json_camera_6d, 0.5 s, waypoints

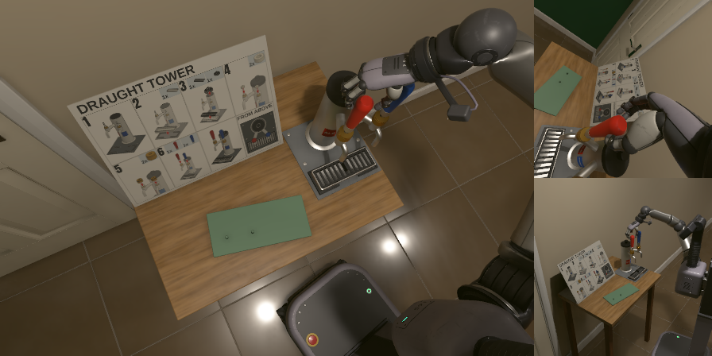R 173 -131 609, -6 31 95, -99 -16 -1, 37, tips 12 15 104, 20 64 105, 5 64 105, -9 34 55. Base. Camera 1668, 7 -31 -95
{"arm": {"position": [0.173, -0.131, 0.609], "rotation": [-0.147, 0.938, -0.315, -0.987, -0.160, -0.014], "gripper": 0.037, "thumb": [0.012, 0.015, 0.104], "index": [0.020, 0.064, 0.105], "middle": [0.005, 0.064, 0.105], "ring": [-0.009, 0.034, 0.055]}, "base": [0.000, 0.000, 0.000]}

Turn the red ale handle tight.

{"arm": {"position": [0.173, -0.132, 0.610], "rotation": [0.526, 0.820, -0.226, -0.848, 0.483, -0.219], "gripper": 0.027, "thumb": [0.013, 0.020, 0.104], "index": [0.020, 0.059, 0.105], "middle": [0.005, 0.059, 0.105], "ring": [-0.009, 0.034, 0.055]}, "base": [0.000, 0.000, 0.000]}
